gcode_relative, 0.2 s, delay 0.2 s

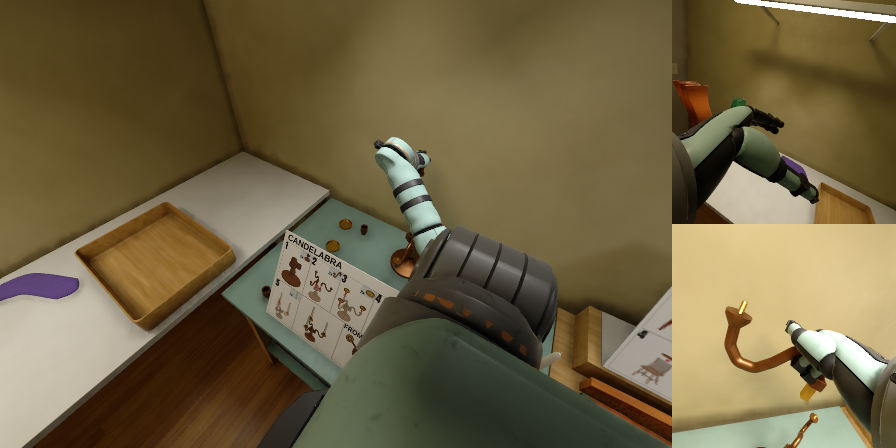R 245 -757 360, 21 -43 -88, -57 -79 25, 0, tips 45 84 65, 19 39 47, 4 38 45. L 468 220 702, 68 -58 -44, -69 -71 -13, 81, tips 13 10 103, 18 -89 104, 3 -89 105. Base. Head -54 45. Camera 40 -68 816, 41 -57 -71, -81 -59 0

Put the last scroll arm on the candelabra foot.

T1 G91 G1 X-9.8 Y3.8 Z-14.5 A0.0 B0.2 C-0.7 S0.0
T2 G91 G1 X-0.3 Y0.1 Z0.1
